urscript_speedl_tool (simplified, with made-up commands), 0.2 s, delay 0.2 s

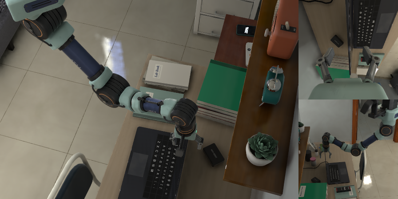R 119 1431 641, 10 99 -3, -97 11 23, 81. Base. Camera 2418, -1 86 50, 100 1 0

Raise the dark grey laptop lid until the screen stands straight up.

speedl(in_tool([0.001, 0.090, -0.094, 0.68, -0.01, 0.01]), a=5)
rq_move(1)
set_base([0.000, 0.000, 0.00])
